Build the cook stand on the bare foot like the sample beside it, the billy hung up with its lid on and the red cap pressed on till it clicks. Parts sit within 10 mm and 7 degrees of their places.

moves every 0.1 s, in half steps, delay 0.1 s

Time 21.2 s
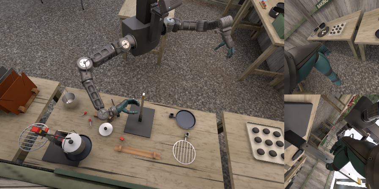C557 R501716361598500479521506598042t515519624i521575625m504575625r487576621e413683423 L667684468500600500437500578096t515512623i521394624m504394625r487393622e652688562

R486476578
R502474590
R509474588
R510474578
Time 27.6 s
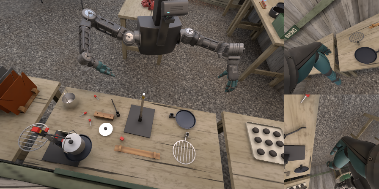C557 R458710424592526470493586551018t515524624i516570625m506544574r490540566e411657515 L647684394500600500485500599096t515512623i521394624m504394625r487393622e681688482

R479512501477480523500
R480514498479480524500
R479514496479478524500
R477514497479478524500
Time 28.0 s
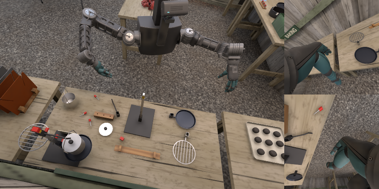C557 R453714425590538479470589534019t515523624i516571625m506544574r490540566e411657516 L647684394500600500485500599096t515512623i521394624m504394625r487393622e681688482

R476514496479478524500
R476516496479478524500
R477518493481478523500
R475518494482478525500
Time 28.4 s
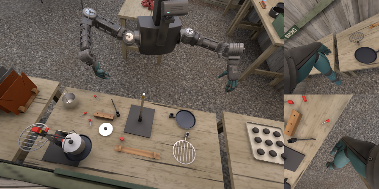C557 R448717424585551487451586513019t515523624i516571625m506544574r490540566e412656517 L647684394500600500485500599096t515512623i521394624m504394625r487393622e681688482

R474518492482478525500
R473518490482478525500
R473520490482478525500
R473520490483478526500
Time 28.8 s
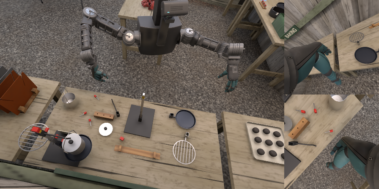C557 R443721423577563493437577495019t515523624i516571625m506544574r490540566e412656517 L647684394500600500485500599096t515512623i521394624m504394625r487393622e681688482

R474518488483478526500
R474518488485476525500
R474518488486476527500
R474518488486478527500
